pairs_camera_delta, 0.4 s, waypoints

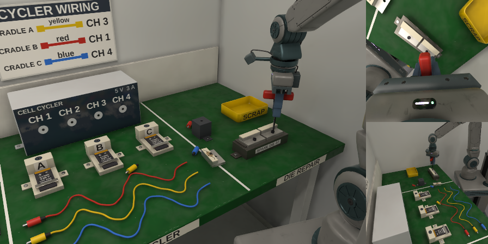R 263 -32 847, 2 88 48, 22 -47 86, 17. Camera 489, -2 -88 -47

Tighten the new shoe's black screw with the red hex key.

position x=-1 y=+0 z=+1 rotation rx=+0.0 ry=-24.7 rz=-13.1 grip=-17
